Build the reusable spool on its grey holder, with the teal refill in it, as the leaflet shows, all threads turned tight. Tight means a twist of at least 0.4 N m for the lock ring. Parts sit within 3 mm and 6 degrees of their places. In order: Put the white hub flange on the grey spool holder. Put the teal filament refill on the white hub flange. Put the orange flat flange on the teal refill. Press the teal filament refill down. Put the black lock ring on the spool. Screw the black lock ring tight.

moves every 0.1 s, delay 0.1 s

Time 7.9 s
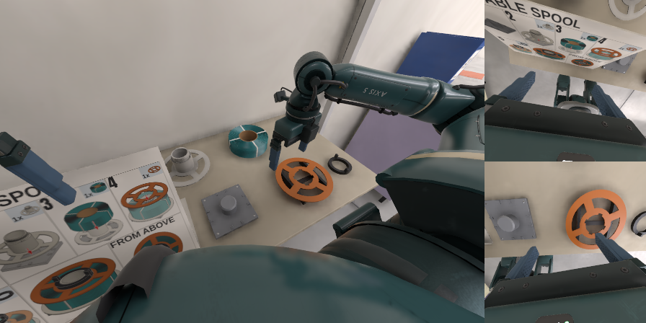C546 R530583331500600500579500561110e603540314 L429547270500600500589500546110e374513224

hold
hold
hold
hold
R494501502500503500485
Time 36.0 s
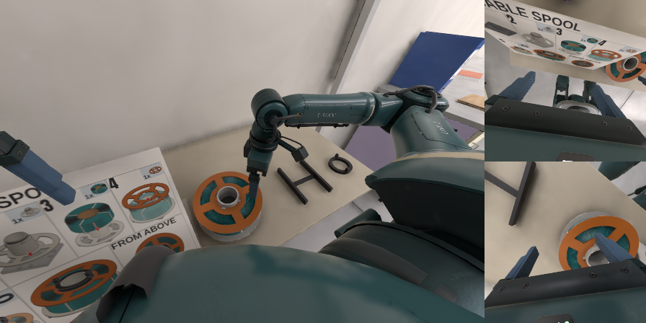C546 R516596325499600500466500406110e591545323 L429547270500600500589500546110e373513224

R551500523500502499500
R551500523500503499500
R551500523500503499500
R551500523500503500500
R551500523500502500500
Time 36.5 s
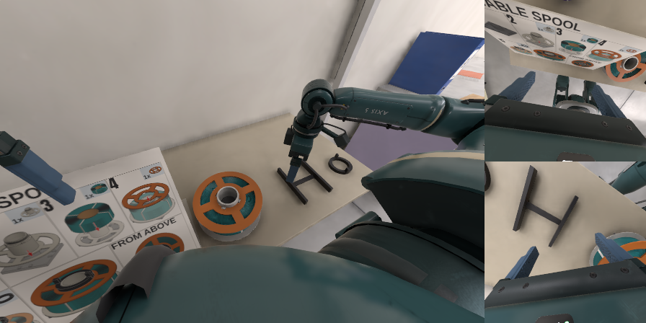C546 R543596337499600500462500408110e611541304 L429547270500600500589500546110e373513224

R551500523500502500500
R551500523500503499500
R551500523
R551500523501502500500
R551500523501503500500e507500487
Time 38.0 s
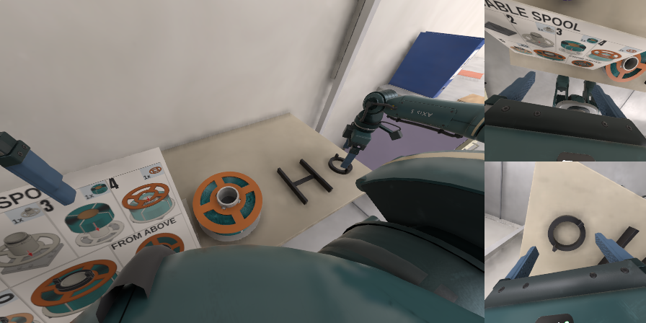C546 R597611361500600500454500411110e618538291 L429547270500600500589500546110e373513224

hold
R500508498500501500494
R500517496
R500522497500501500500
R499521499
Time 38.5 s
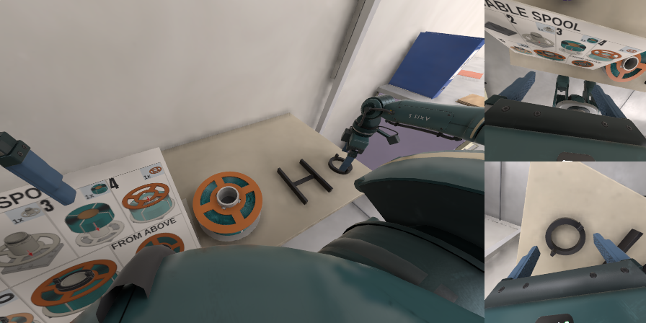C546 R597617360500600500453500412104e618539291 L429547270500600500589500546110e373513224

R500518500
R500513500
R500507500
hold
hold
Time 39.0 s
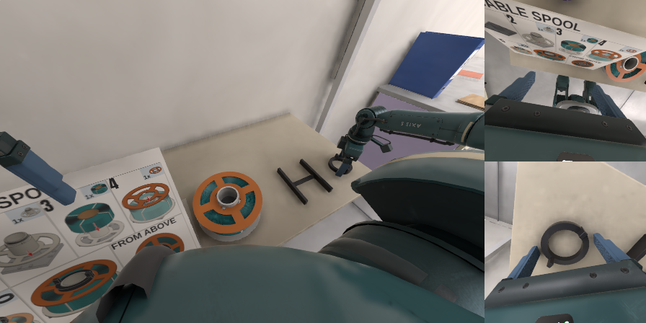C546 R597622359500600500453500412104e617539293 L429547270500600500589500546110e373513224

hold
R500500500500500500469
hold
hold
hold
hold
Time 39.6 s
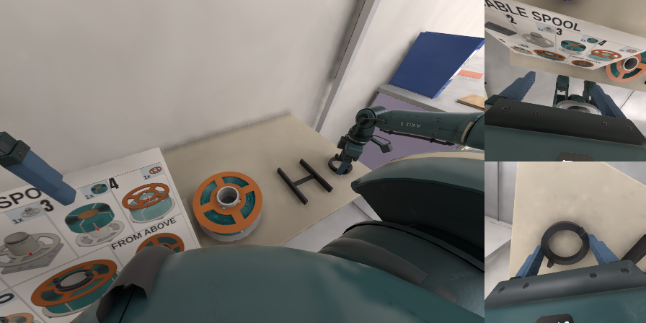C546 R597622359500600500453500412084e617539293 L429547270500600500589500546110e373513224

hold
R500493500
R500481500
R500468500
R500459500
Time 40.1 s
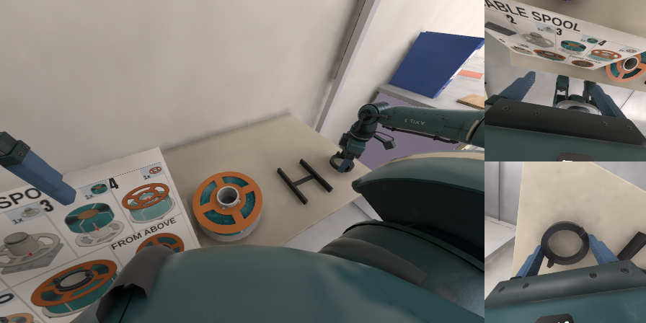C546 R596613359500600500453500412083e618538291 L429547270500600500589500546110e373513224

R495458498500497500500e504499492
R486463494499492500500e503502493
R476474489499487500500
R470488486499483500500
R466497485500480500500
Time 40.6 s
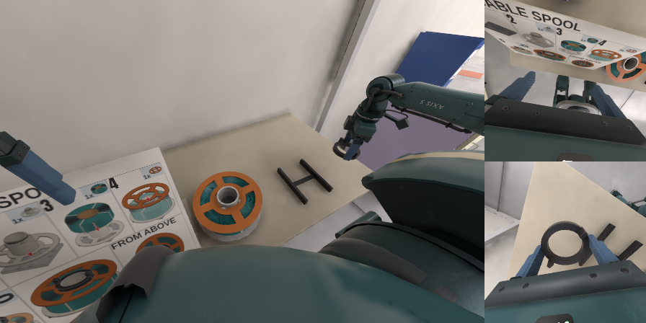C546 R586599355501600500472500404083e619538288 L429547270500600500589500546110e373513224

R464500485500480501500
R464501485500480501500
R465501485500480500500
R465500485500480500500
R465500484499480500500
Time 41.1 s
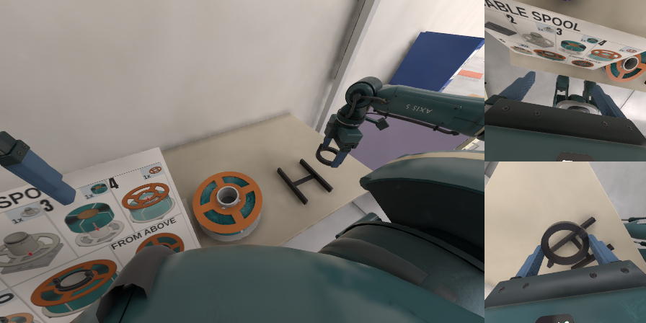C546 R569599348500600500506500400083e618538291 L429547270500600500589500546110e373513224

R465500484499480500500
R465500484500480500500
R465500485500481501500
R465500485500481501500
R465500485500480500500
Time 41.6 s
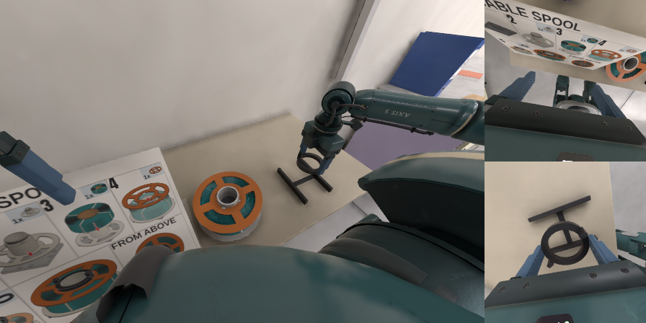C546 R550599339500600500541500409083e613540299 L429547270500600500589500546110e373513224

R465500485500480500500
R465500485499480500500
R465500484499480500500e481503526
R465500485500480500500e479502526
R465500485500480500500e477503526
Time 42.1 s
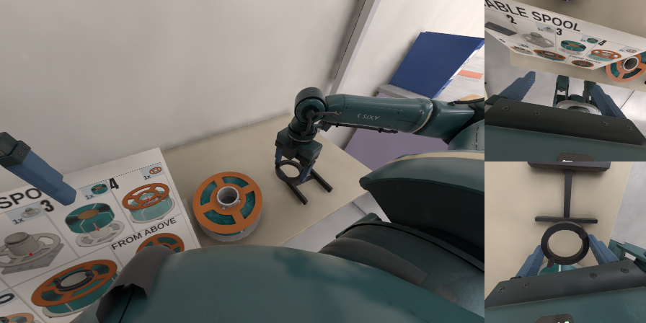C546 R531599331501600500571500430083e604543312 L429547271500600500589500546110e373513224

R465500485500480500500
R465500485500481501500
R465500485500481501500
R465500484500480500500
R465500485500480500500
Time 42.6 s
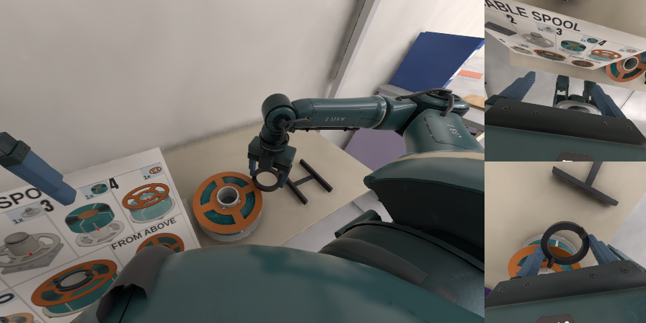C546 R512599323501600500592500460083e587546326 L429547270500600500589500546110e373513224

R465500485500480500500
R465500485500480500500e460502518
R465500485500480500500e460499516
R467500486500482501500
R471500488500484501500
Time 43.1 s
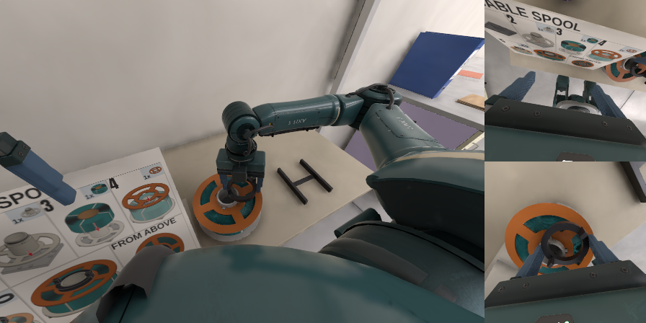C546 R492599315500600501600500498083e566547335 L429547270500600500589500546110e374513224

R479499491499488500500
R487499494500493500500
R493500497500497501500
hold
hold
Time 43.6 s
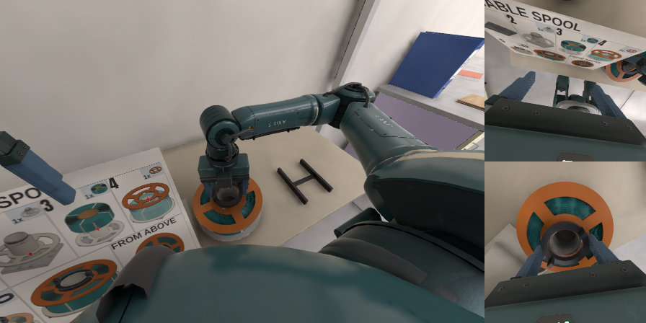C546 R487599312500600500600500508083e558547337 L429547270500600500589500546110e373513224

hold
R500501500
R500502500
R500505500
R500507500499499501500
R500508500
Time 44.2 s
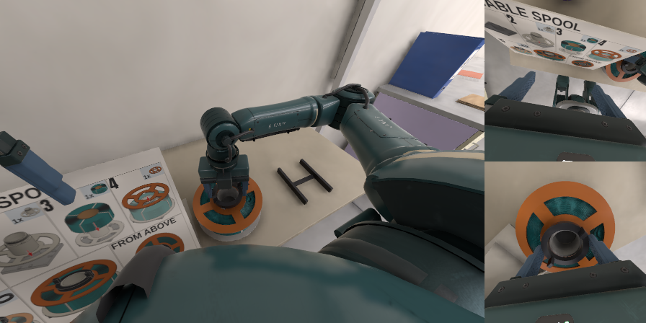C546 R487601312499600499600501509083e559549336 L429547270500600500589500546110e373513224

R500508500500500500500
R500506500
hold
hold
R500503500500513500500
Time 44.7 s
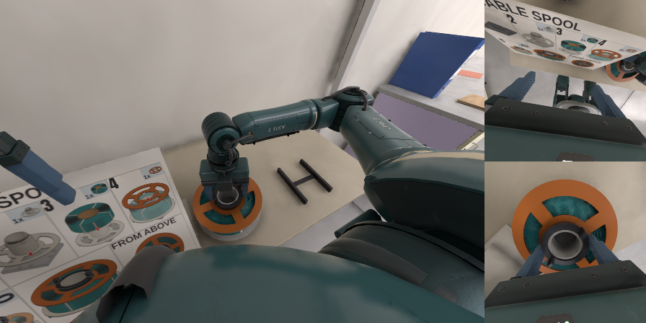C546 R487603313500600500600500508083e559549337 L429547271500600500589500546110e373513224

R500503500500527500500
R500503500500540500500
R500503500500549500500
R500503500500553500500
R500503500500554500500
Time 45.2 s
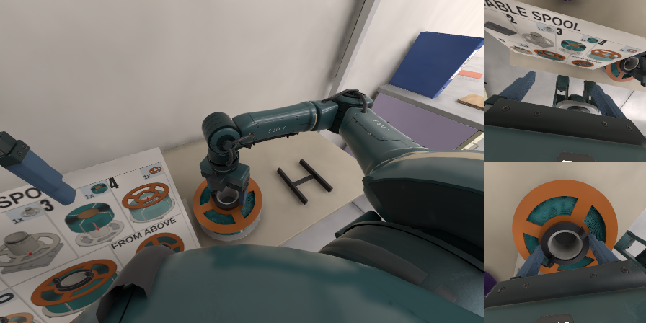C546 R487603313499600500581500441083e559551336 L429547270500600500589500546110e373513224

R500503500499554500500
R500502500499554500500
R500502500499554500500e500502499
R500502500499554500500
R500502500499554500500
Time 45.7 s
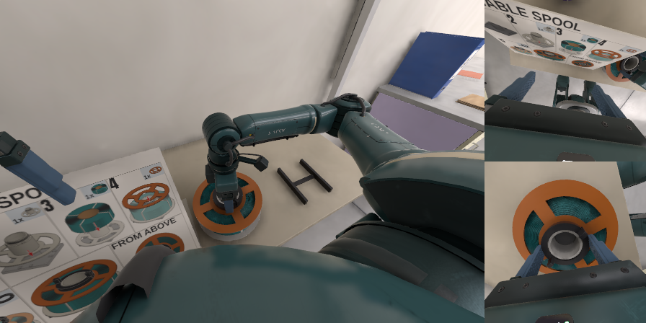C546 R487603313499600500497500400083e559553336 L429547271500600500589500546110e373513224

R500502500499554500500
R500502500499554500500
R500502500499554500500
R500502500499554500500
R500501499499553500500
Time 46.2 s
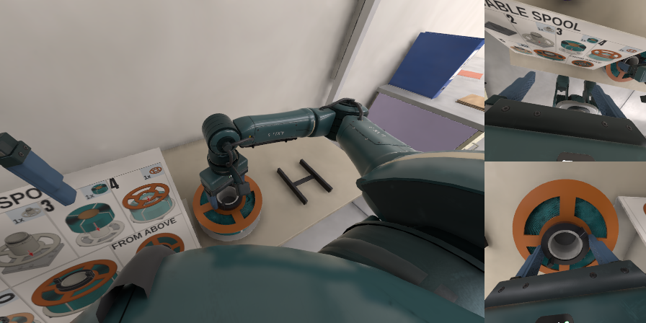C546 R487603313500600501415500447083e559556335 L429547270500600500589500546110e373513224

R500501499499553500500
R500501499499554500500e502503500
R500501500499554500500
R500501500499552501500
R500501500499543501500
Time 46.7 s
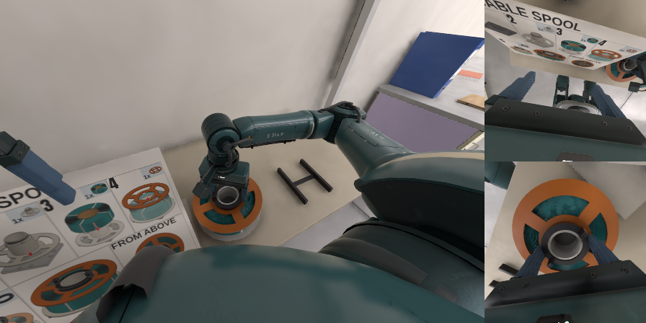C546 R487603313500600501408500539083e558558335 L429547270500600500589500546110e373513224

R500501499499531501500
R500501499499516501500
R500501500499506501520
hold
hold
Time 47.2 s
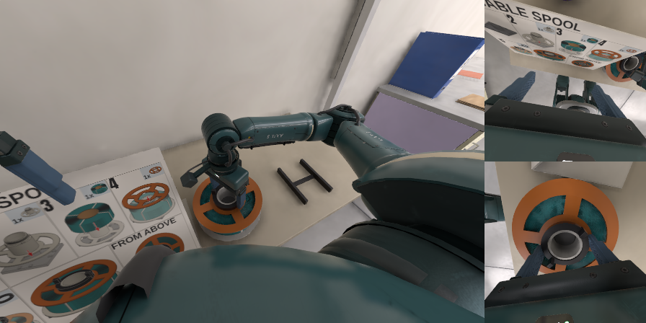C546 R487603313500600500423500564092e558559335 L429547270500600500589500546110e373513224

hold
hold
hold
R500500499500498500500
R500500499500487500500
R500500500500473500500
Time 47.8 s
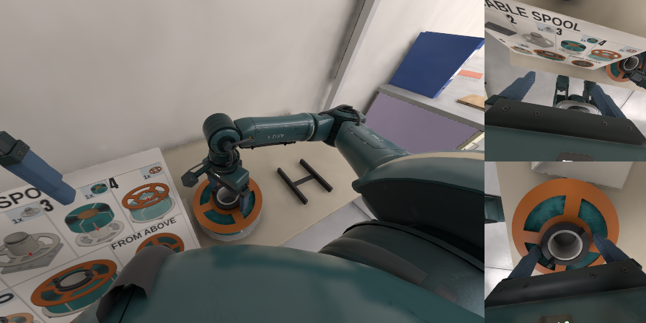C546 R487603312499600500421500562103e559559334 L429547270500600500589500546110e373513224

R500500501500460500500
R500500500500452500500
R500500500500448500500
R500500500500447501500e501493501
R500500500500447501500
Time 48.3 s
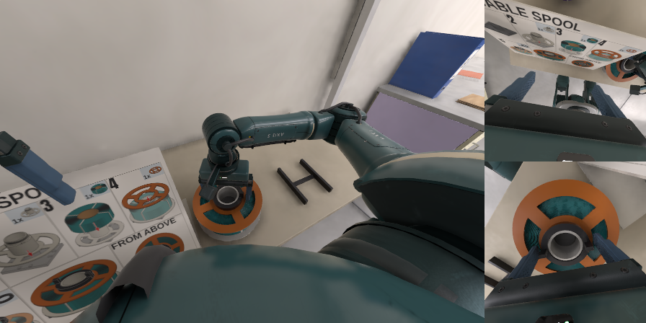C546 R487603312500600500401500486103e559557335 L429547270500600500589500546110e373513224

R500500500501447501500
R500500500501446500500
R499500500500446500500
R499500500500447500500
R500500500500447501500
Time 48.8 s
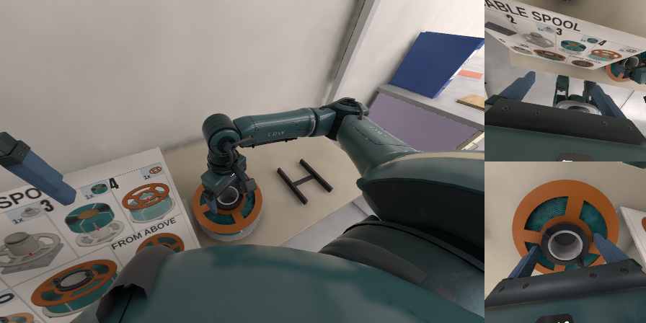C546 R487603312500600500456500410103e559555336 L429547270500600500589500546110e373513224

R501500500500447501500e502491501
R501500500500447500500
R500499500500447500500
R499500500500446500500
R500500500500446501500
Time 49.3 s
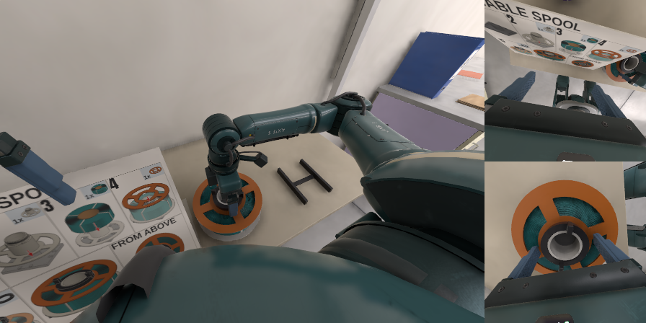C546 R487603312500600500557500418103e559552336 L429547270500600500589500546110e373513224

R500500500500447501500
R500500500500447500500
R500500500501447500500
R500500500500447501500
R500500500500447501500
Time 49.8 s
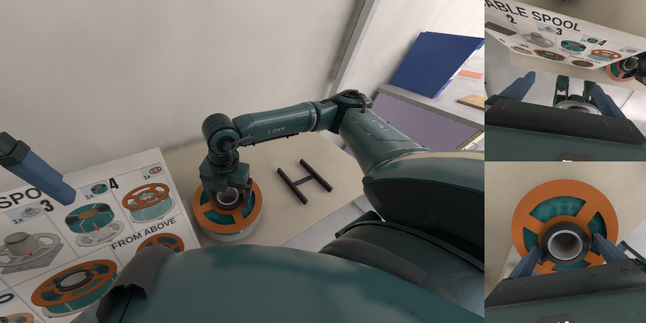C546 R487603312500600500600500491103e559551336 L429547270500600500589500546110e373513224

R500500500500447500500e499493501
R500500500501448500500
R500500500500457500500
R500500500500469500500
R500500500500484500500
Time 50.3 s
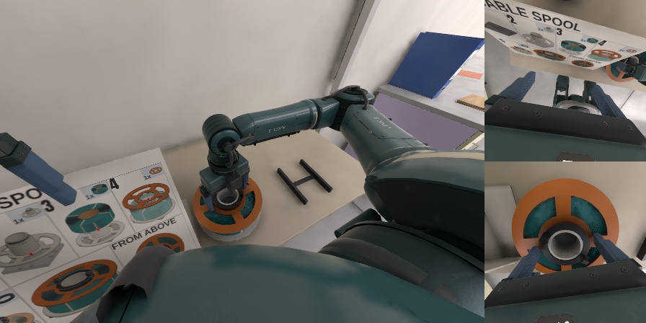C546 R487604312500600500571501571103e559549336 L429547270500600500589500546110e373513224

R500500500500494500500
hold
R500500500500500500470
hold
hold
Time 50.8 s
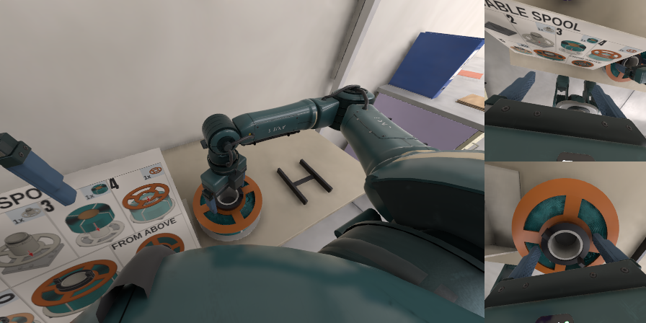C546 R487604312500600500563501577093e559549336 L429547270500600500589500546110e373513224

hold
hold
hold
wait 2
R500500500500513500500
R500500500500528500500
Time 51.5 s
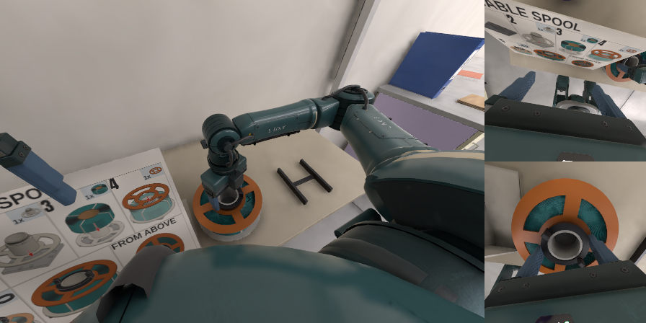C546 R487604312500600500568500573083e559549336 L429547270500600500589500546110e373513224

R500500500500541500500
R500500500500549500500
R500500500500552500500
R500500500500553500500
R500500500499553500500e501500500
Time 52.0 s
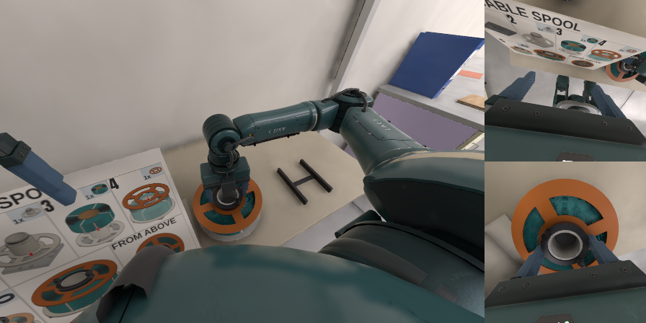C546 R487604312499600500600501506083e559551336 L429547270500600500589500546110e373513224

R500500500499554500500
R500500500499554499500
R500500500499553499500
R500500500499553500500
R500500500499554500500
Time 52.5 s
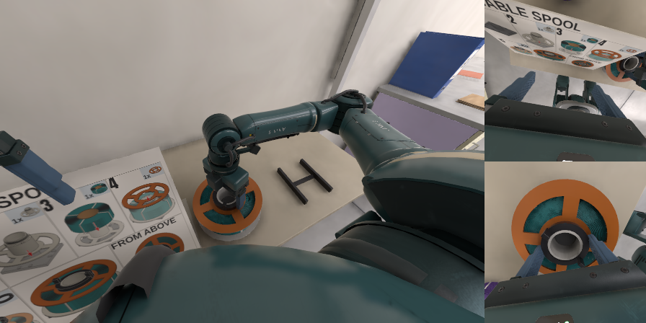C546 R487603312499600501561501421083e559552336 L429547270500600500589500546110e373513224

R500500500499554500500
R500500500499554500500
R500500500498553500500
R500500500498553500500
R500500499498553500500
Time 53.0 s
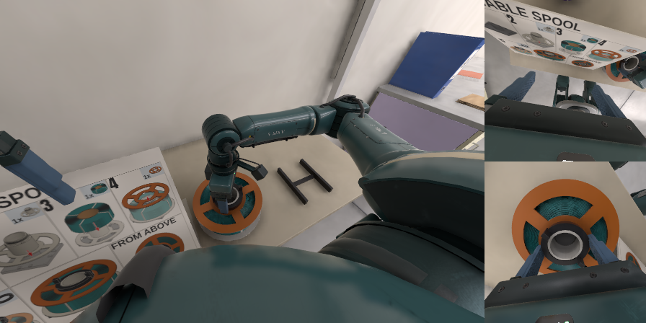C546 R487603313500600501469501405083e559555336 L429547270500600500589500546110e373513224

R500500499498554500500
R500500499498554501500
R500500499498554501500e503501499
R500500499499553501500
R500500499499553501500
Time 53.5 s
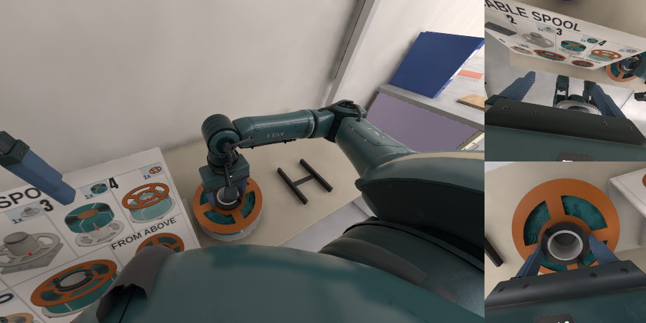C546 R487604313500600501404501473083e558557335 L429547270500600500589500546110e373513224

R500500500499553501500
R500500500499552501500
R500500500499543501500
R500500500499531501500
R500500500499517501500
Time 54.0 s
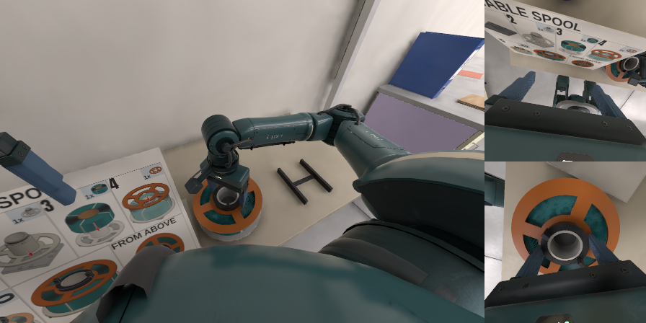C546 R487604313501600500417500556083e558560335 L429547270500600500589500546110e373513224

R499500500499506501520
hold
hold
R500500500500500501500
hold
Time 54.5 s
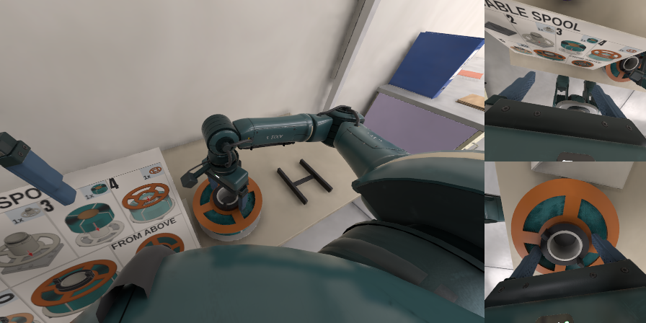C546 R487604313500600500423500564103e559560334 L429547270500600500589500546110e373513224

hold
R500500500500498500500
R500500500500487500500
R500500500500474500500
R501500500500461500500
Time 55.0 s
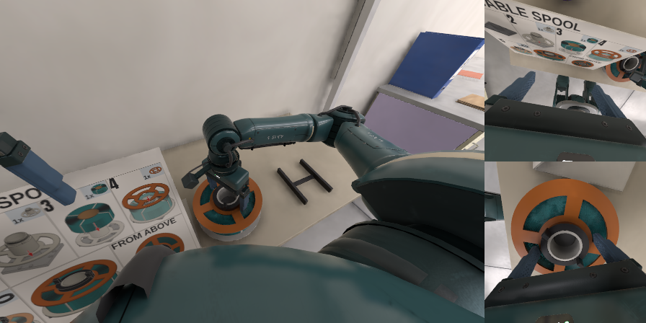C546 R487604312499600500412499548103e559560334 L429547270500600500589500546110e373513224

R501500500500452500500
R500500500500447500500
R499500499500446500500
R499500499500447501500e501492502
R500499500500447501500
